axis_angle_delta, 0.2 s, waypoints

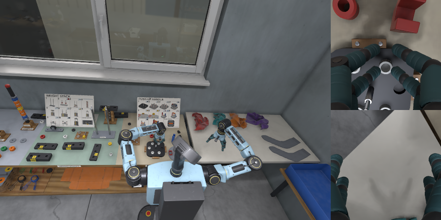R 378 -382 207, -1 0 -100, 65 76 -1, 112, tips 19 -66 131, 19 66 131, -19 66 131, -19 -66 131. L 544 51 49, 25 -1 -97, 0 -100 1, 14, tips 19 15 131, 19 -15 131, -19 -15 131, -19 16 131. Base. Camera -457 186 1236, 76 -12 -64, -7 -99 10

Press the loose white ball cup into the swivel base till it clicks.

right position: 0.0 0.0 0.0; rotation: 0.28 -0.31 0.91 0.4; thumb: 0.0 0.0 0.0; index: 0.0 0.0 0.0; middle: 0.0 0.0 0.0; ring: 0.0 0.0 0.0
left position: 0.0 0.0 -0.4; rotation: 0.86 0.50 -0.06 0.8; gripper: 0.0; thumb: 0.0 -0.8 -0.3; index: 0.0 1.1 -0.4; middle: 0.0 1.1 -0.4; ring: 0.0 -1.1 -0.4
base: 0.0 -0.1 0.0
